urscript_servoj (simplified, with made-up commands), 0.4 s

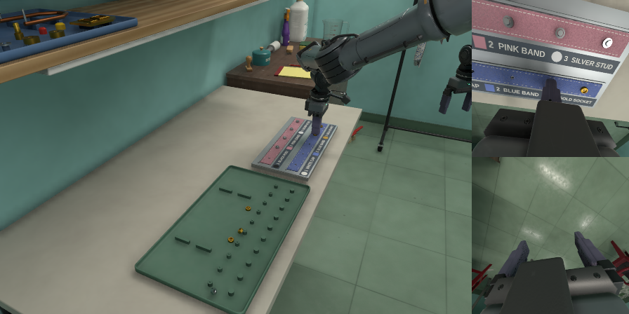R joints 17 1 3 84 -1 -101 -2, 528 -267 75, 0 0 -100, 0 -100 0, 94. L joints 49 29 -53 54 -77 -35 149, 552 292 38, 0 0 -100, 77 -64 1, 0. Torso joints 511. Base. Camera -502 835 627, 83 -19 -52, -23 -97 -1
right: servoj([0.2890, 0.0105, 0.0506, 1.4679, -0.0234, -1.7569, -0.0285])
right: rq_move(0)
left: servoj([0.8591, 0.5084, -0.9245, 0.9381, -1.3518, -0.6131, 2.6021])
left: rq_move(255)
set_torso([0.511])
set_base([0.000, 0.000, 0.0000])

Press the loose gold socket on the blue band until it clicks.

right: servoj([0.2871, 0.0110, 0.0516, 1.4759, -0.0237, -1.7639, -0.0293])
left: servoj([0.8454, 0.5131, -0.9261, 0.9501, -1.3402, -0.6182, 2.6053])
left: rq_move(254)
set_torso([0.509])
set_base([0.000, 0.000, -0.0001])
